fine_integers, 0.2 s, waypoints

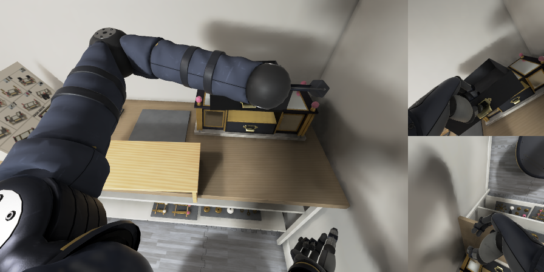R 399 -139 175, 99 -16 3, 0 -14 -99, 30, tips 15 24 124, 24 69 125, 6 69 125, -10 40 66, -21 39 59. L 560 181 374, 36 20 -91, -79 -45 -41, 0, tips 15 -37 124, 24 -53 125, 7 -52 126, -10 -43 56, -22 -42 51. Base. Head 34 46. Camera 118 44 672, 58 38 -72, 55 -83 0
39862,-13948,17511,-12195,12462,-14375,2997,1498,2403,12424,2354,6891,12505,619,6909,12534,-970,3997,6562,-2133,3871,5927,55974,18056,37378,-23852,13887,-2947,31,1545,-3717,12375,2425,-5325,12493,692,-5171,12593,-1026,-4321,5595,-2191,-4168,5091,0,0,0,5853,8047

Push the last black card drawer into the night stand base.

39848,-13915,17530,-12195,12453,-14373,3006,1538,2403,12412,2357,6895,12503,614,6869,12548,-972,4000,6577,-2111,3872,5929,56576,14124,35568,-23726,13954,-3015,0,1735,-6599,10992,2091,-4104,11928,391,-3070,11192,-1063,-4277,5541,-2119,-4077,5173,0,0,1,5829,8052
